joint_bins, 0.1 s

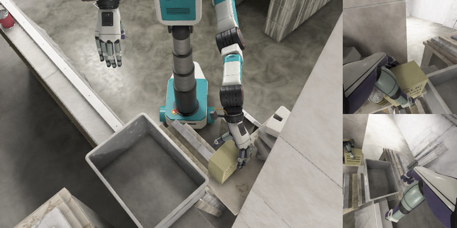R joints 128 21 -80 53 -96 98 -148, 590 -133 1578, 0 0 -100, 100 0 0, 93, tips 15 -10 122, 21 103 119, 4 105 123, -13 105 119, -28 101 98. L joints 86 8 -25 28 15 -69 62, 818 225 1283, 34 -37 -87, -68 -73 5, 93, tips 15 10 122, 21 -104 119, 4 -105 123, -12 -106 119, -28 -101 99. Torso joints 565. Camera 1243 136 2361, -48 -10 -87, -7 99 -8

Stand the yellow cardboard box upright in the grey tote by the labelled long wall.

128 128 128 128 128 128 128 255 128 128 128 128 128 128 128 128 128 128 128 128 128 128 128 128 128 128 128 128 128 128 255 128 128 128 128 128 128 128 128 128 128 128 128 128 128 128 128
